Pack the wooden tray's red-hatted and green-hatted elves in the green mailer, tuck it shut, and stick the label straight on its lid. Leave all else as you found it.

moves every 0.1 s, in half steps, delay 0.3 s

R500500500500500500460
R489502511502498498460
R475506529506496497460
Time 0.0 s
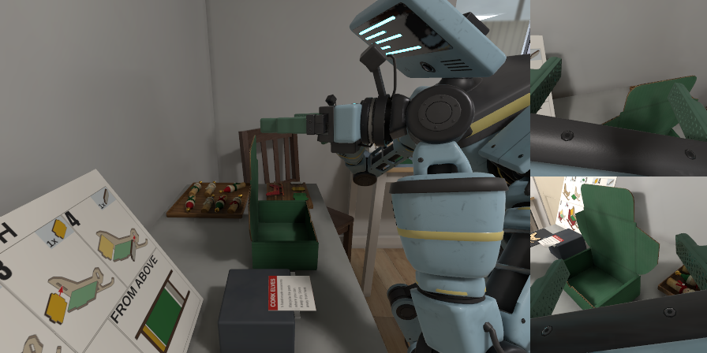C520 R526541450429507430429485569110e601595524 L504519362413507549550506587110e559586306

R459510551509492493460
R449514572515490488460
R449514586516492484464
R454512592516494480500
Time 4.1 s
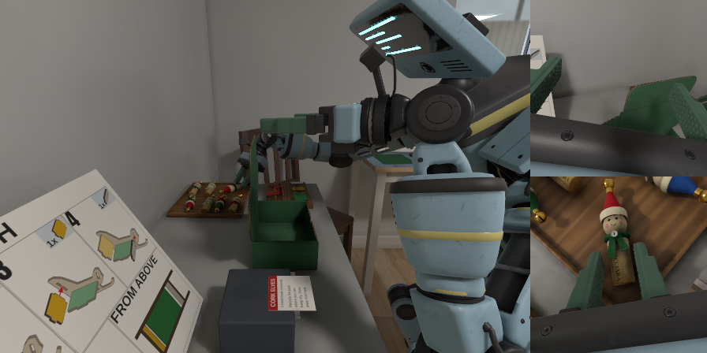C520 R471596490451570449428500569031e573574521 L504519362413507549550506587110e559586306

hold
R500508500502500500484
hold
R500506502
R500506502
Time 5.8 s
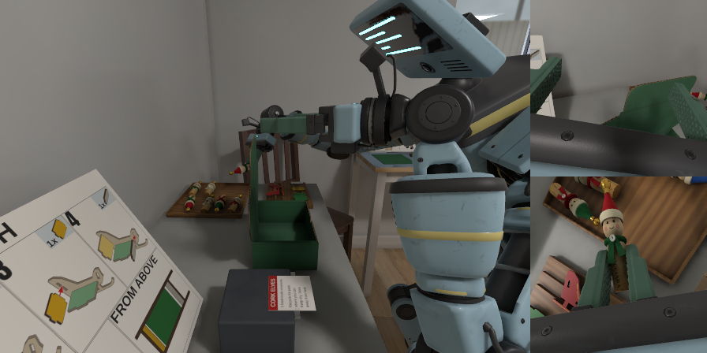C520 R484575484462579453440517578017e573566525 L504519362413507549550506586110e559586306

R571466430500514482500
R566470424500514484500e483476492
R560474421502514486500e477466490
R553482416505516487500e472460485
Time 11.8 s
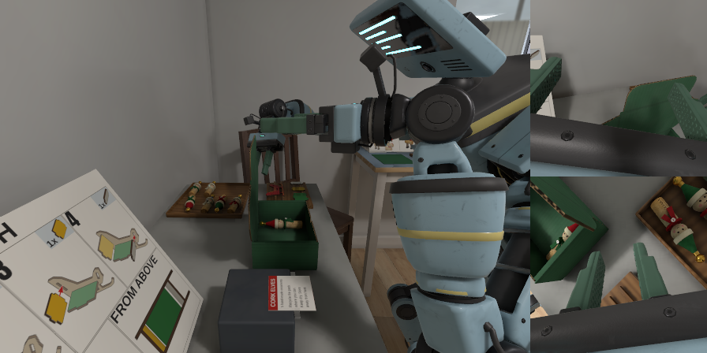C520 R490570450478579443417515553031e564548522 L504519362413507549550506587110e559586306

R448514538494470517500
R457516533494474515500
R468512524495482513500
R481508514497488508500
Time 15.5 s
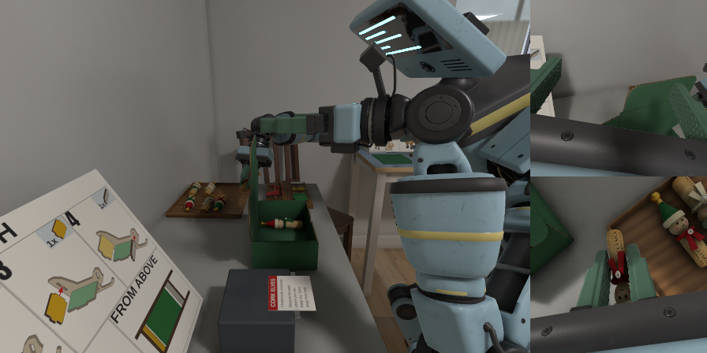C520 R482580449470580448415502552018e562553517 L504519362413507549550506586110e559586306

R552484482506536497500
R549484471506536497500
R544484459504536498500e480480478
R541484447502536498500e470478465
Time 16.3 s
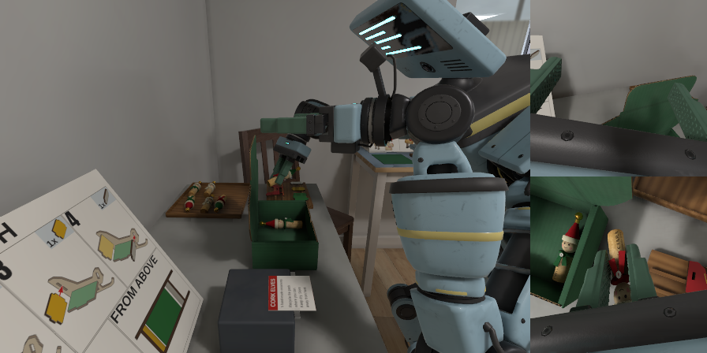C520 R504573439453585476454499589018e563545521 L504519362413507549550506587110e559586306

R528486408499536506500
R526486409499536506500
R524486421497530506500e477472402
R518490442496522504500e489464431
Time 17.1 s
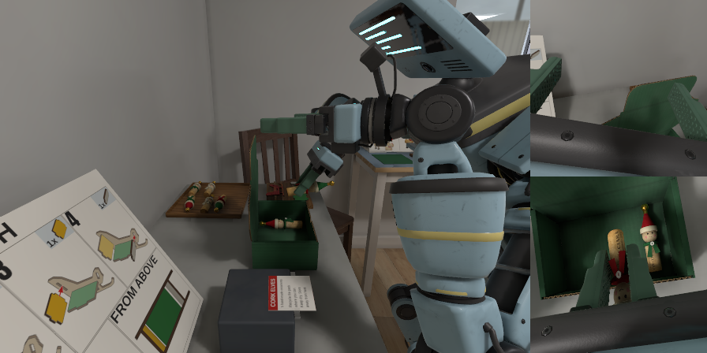C520 R516567405441581501501500600018e547536482 L504519362413507549550506587110e559586306

R500500500
R492508503502500498500
R479520506501500494500
R461536510499500490500
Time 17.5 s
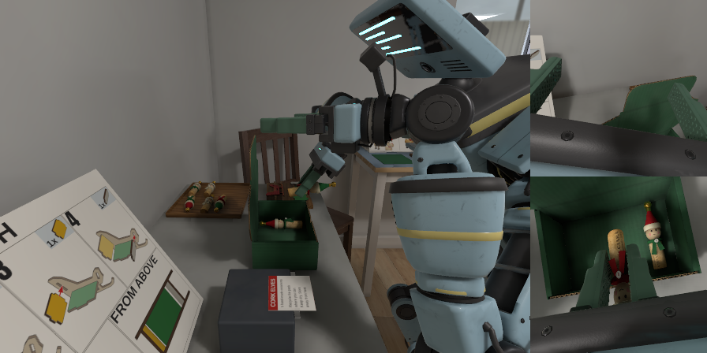C520 R516567404441581502503500600018e547534479 L504519362413507549550506587110e559586306

R445550514499500488500
R439558517501500488500
R441562516501500488500
R455560511499500490500
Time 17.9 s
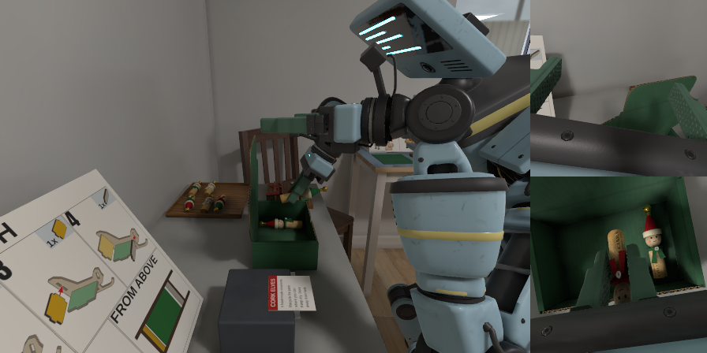C520 R510573405446584502503500600018e547536480 L504519362413507549550506587110e559586306

R472558505
R486554503
R493546507
R497538506
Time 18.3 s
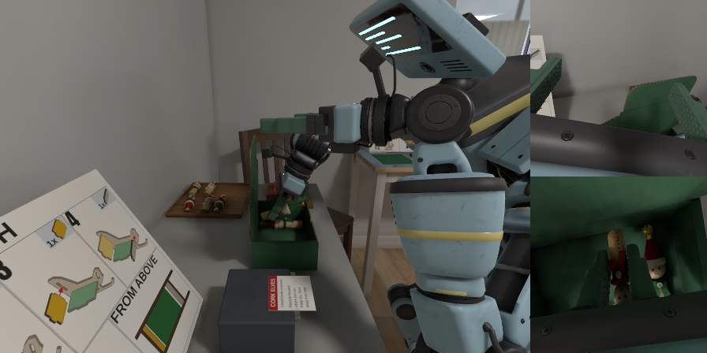C520 R498586408453588502503499600018e548543481 L504519362413507549550506587110e559586306

R500530504
R504520500
hold
hold
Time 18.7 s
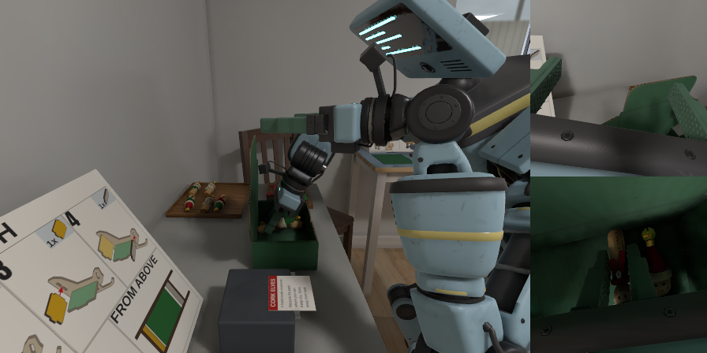C520 R497596410453588502503500600018e548549481 L504519362413507549550506587110e559586306

hold
R500500500500500500513
R500500498
hold
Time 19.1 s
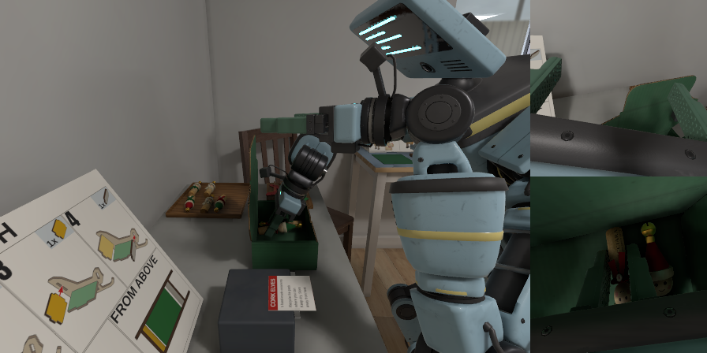C520 R497598410453588502503499600018e548550481 L504519362413507549550506587110e559586306

hold
R500488500
R504462502
R508434501498498500500
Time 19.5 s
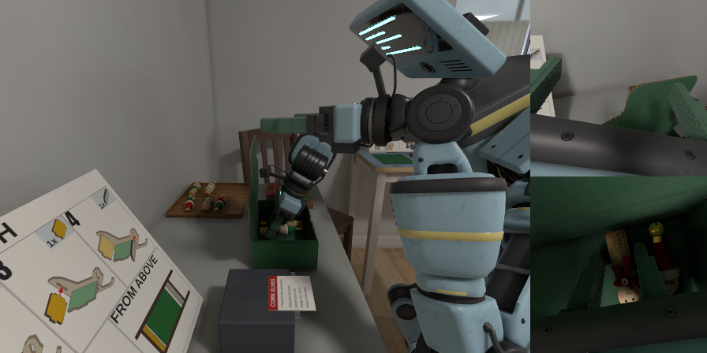C520 R497598409453588502503499600031e548550481 L504519362413507549550506587110e559586306

R514416502494494499500
R518414514488486497500
R522428536482478498500
R527446559478472498500e528492608
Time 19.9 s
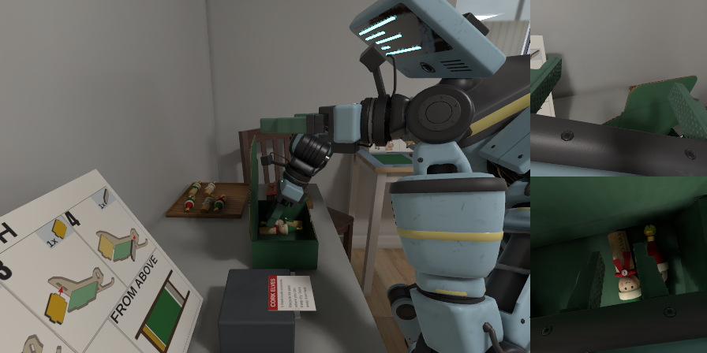C520 R499587409453588500502501600031e548546482 L504519362413507549550506587110e559586306

R526456578477470496500
R522464588480472498500
R516474595484472498500
R509480600486472498500
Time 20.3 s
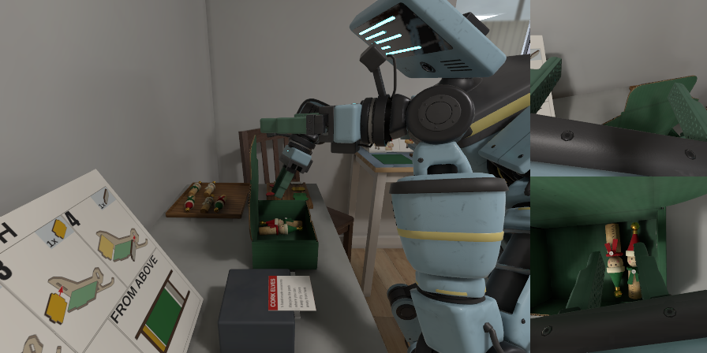C520 R504572419456587480485515598031e551542498 L504519362413507549550506586110e559586306

R503484602486472500500
R499490603488474501500
R497498603490474503500
R495502603492474505500
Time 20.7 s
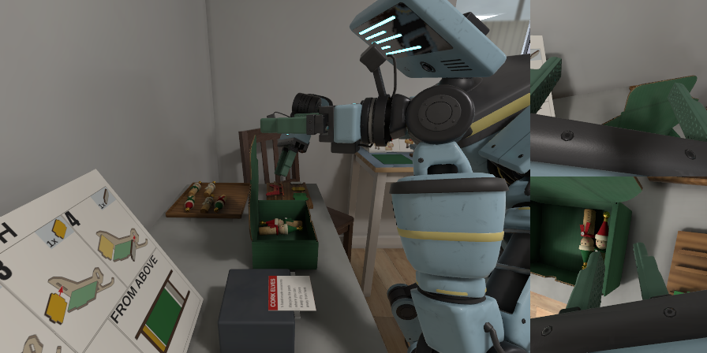C520 R507566440463584460465527590031e564544522 L504519362413507549550506586110e559586306

R495506603493476507500
R497510605495478511500
R499512605499478512500
R501514604501480512500e552502531
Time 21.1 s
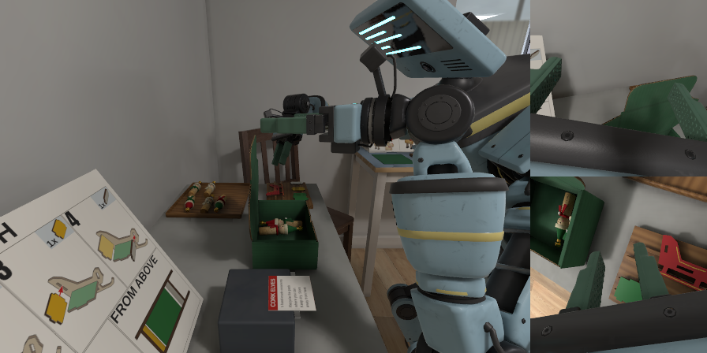C520 R506566463469579448447532579031e578548536 L504519362413507549550506586110e559586306

R505516604502480514500e551498529
R509518604504482518500
R509520606504484520500
R511520605506486521500
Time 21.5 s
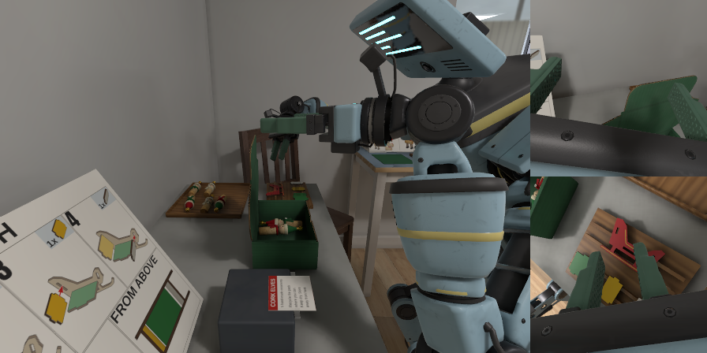C520 R507569487471576442433527569031e590550544 L504519362413507549550506586110e559586306

R511520603507486525500
R508516590507488523500
R505512568506492519500
R503508542505496513500
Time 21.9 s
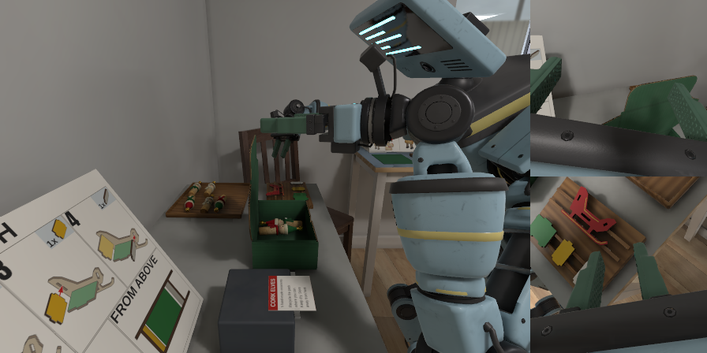C520 R509573510466573441421513561031e601550549 L504519362413507549550506586110e559586306

R500504518
hold
hold
hold
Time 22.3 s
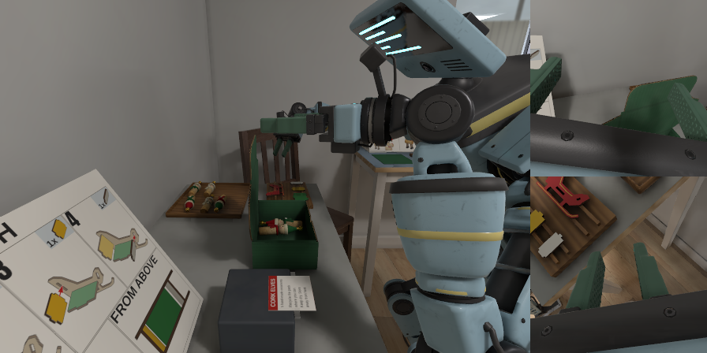C520 R510575523460571442418500557031e608550552 L504519362413507549550506586110e559586306

B500499503
B501495513
B503489527
B505484541
B506480553
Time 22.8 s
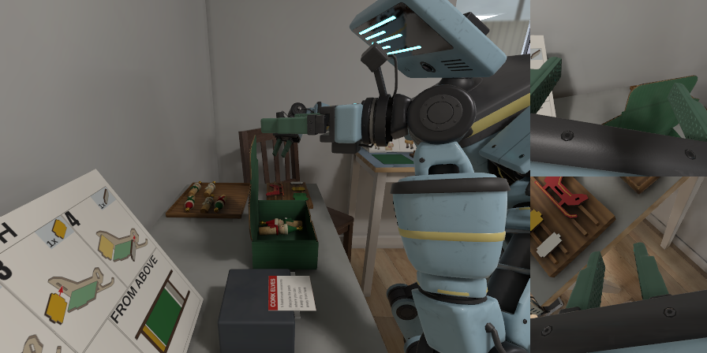C520 R509575523460571442417500556031e608550552 L505519361413507549549506587110e559586306

B507476562
B508474567
B509473570
B509473571
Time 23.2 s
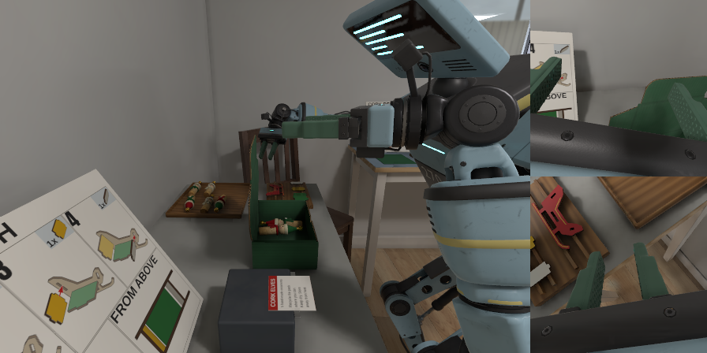C520 R493575511469571437410500544031e590550553 L511519350407507536537506593110e571586304

B508474568
B507477562
B506480554
B505484543
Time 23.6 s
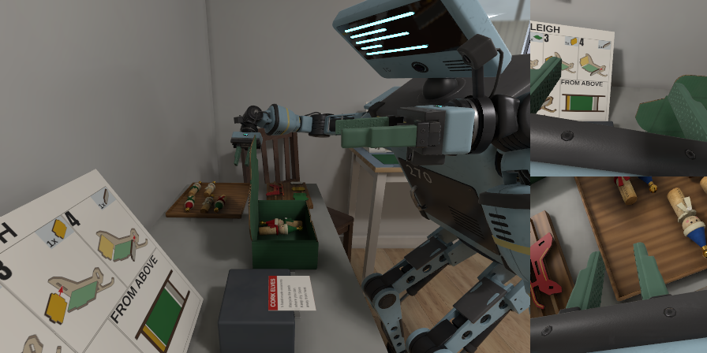C520 R472575489484571431403500524031e557550551 L523519336401507515516506599110e592586303

B504488530
B502494516
hold
hold
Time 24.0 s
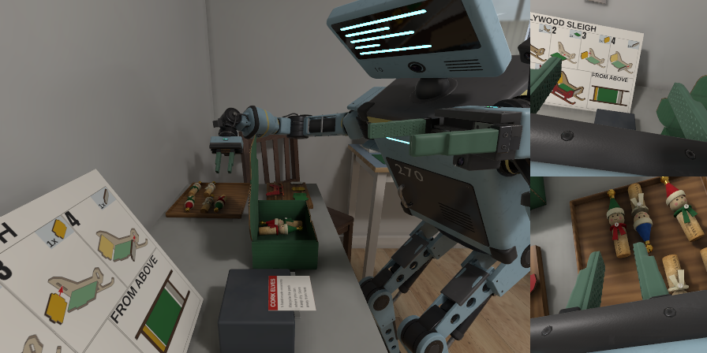C520 R459575470495571430400500508031e529550543 L535519327400507499500506600110e610586306

hold
hold
hold
hold
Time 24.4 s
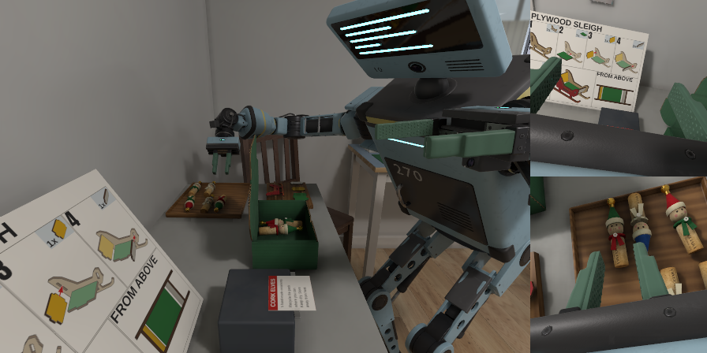C520 R459575468495571430400500507031e528550542 L536519326400507498499506600110e611586306

R503518494
R505538487
R506558479500502500500
R507568473
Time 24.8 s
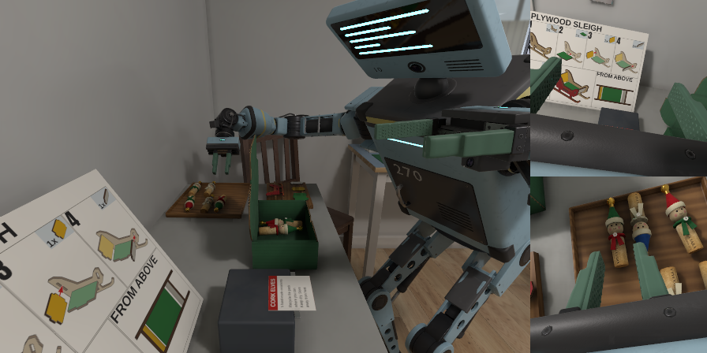C520 R459576468495571430400500507031e528550543 L535519326400507498499506600110e611586306

R505562469
R501550470
R499540476
R500532484
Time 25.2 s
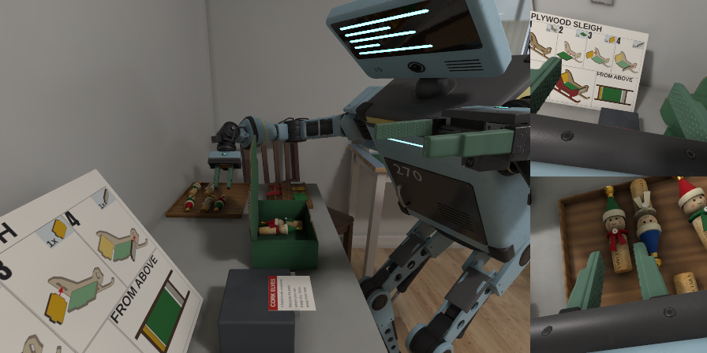C520 R460589463495571430400500508031e529554542 L535519326400507498499506600110e611586306

R499518492
hold
hold
hold
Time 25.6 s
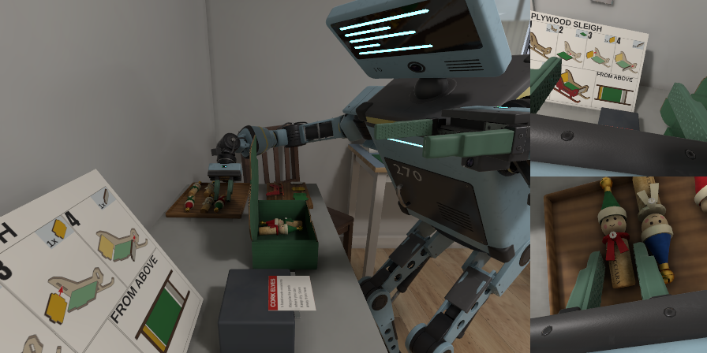C520 R460597459495571430400500508031e528558539 L535519326400507498499506600110e611586306

R500498500500500500484
hold
R500500500
hold
R500488502
R501464506
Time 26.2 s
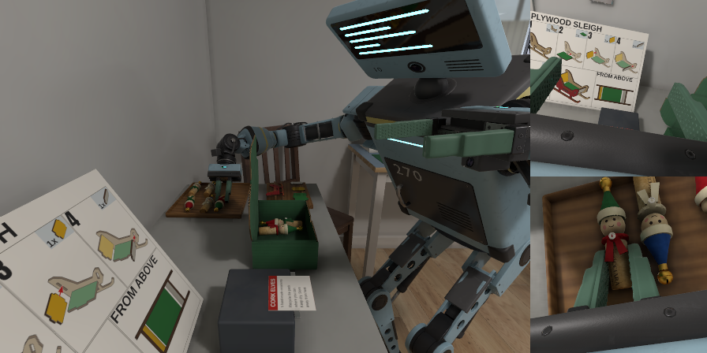C520 R460597458495571430400500508020e528559539 L535519326400507498499506600110e611586306

R503444510506504497500
R509442511515510490500
R515450512523514485500
R523462512527516485500
